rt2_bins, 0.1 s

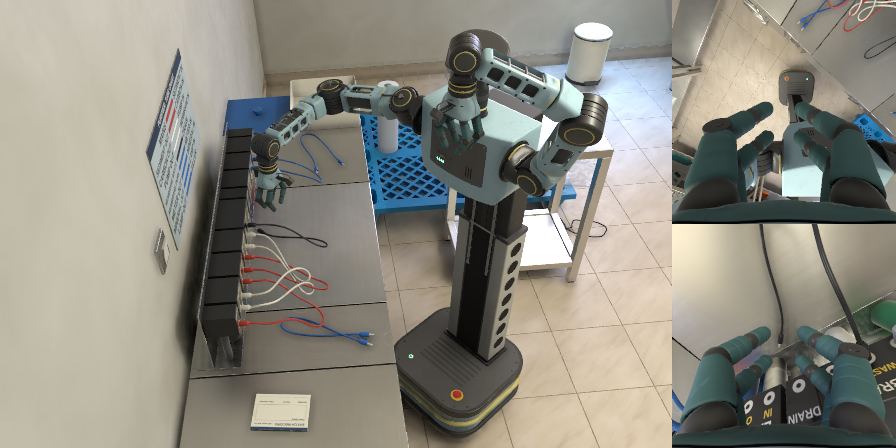R 460 -460 1040, 3 -1 -100, 93 37 2, 27, tips 18 -21 131, 19 22 131, -19 21 131, -19 -22 131. L 314 155 1501, 0 0 -100, 0 -100 0, 22, tips 19 19 131, 19 -19 131, -19 -19 131, -19 19 132. Base. Camera 1258 905 2325, -46 -59 -67, -76 65 -6

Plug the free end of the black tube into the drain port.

0 128 128 107 128 128 127 195 128 128 128 128 128 128 128 128 128 128 128 128 129 128 128 128 128 128 205 128 128 128 128 128 128 128 128 128 128 128 128 128 128 128
